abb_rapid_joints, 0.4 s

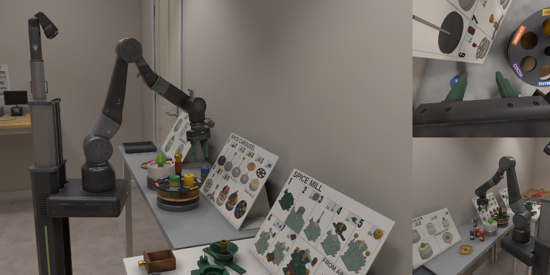R joints -18 26 98 -10 52 67, 503 46 165, 11 -11 -99, -68 -73 0, 56. Torso joints 491. Camera 474 -1651 641, 3 97 -22, 100 -3 2
MoveAbsJ [-18.1,25.9,98.1,-9.7,52.4,66.6], vmax, fine, tool0;
g_MoveTo 55.6;
Set_torso [491.3];

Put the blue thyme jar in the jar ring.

MoveAbsJ [-27.0,32.9,96.6,-14.7,47.4,79.2], vmax, fine, tool0;
